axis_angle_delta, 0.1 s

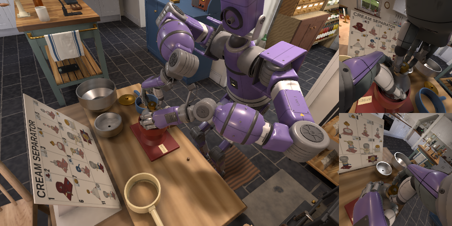R 542 26 212, 0 0 -100, 44 -90 0, 30, tips 15 24 124, 24 69 125, 6 69 125, -10 43 56. L 542 31 161, 0 -79 -62, -100 0 -1, 83, tips 15 3 125, 22 -94 126, 4 -96 126, -12 -92 121. Base. Camera 788 495 667, -41 -60 -69, -84 54 4

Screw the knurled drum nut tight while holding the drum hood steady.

right position: 0.0 0.0 0.0; rotation: 0.02 0.00 1.00 29.0; gripper: 3.2; thumb: 0.0 -0.1 0.0; index: 0.0 0.0 0.0; middle: 0.0 0.2 0.0; ring: 0.0 -0.1 0.3
left position: 0.0 0.0 -0.1; rotation: 0.09 1.00 0.00 0.2; gripper: 6.8; thumb: -0.1 -1.8 0.2; index: -0.2 0.8 0.0; middle: 0.0 0.6 0.0; ring: 0.1 0.5 0.0
base: 0.0 0.0 0.0
